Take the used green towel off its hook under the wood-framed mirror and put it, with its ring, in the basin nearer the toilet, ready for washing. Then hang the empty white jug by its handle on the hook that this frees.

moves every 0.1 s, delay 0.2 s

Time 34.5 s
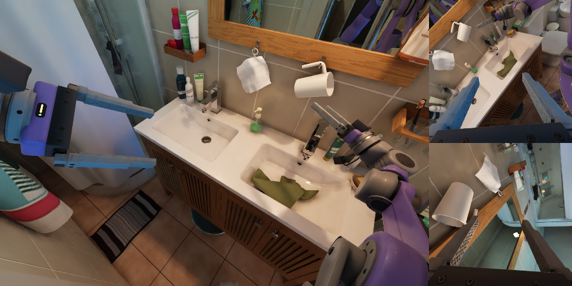C548 R587587368457490590421455457080e546553247 L476553300574558533516532407080e474556199

done
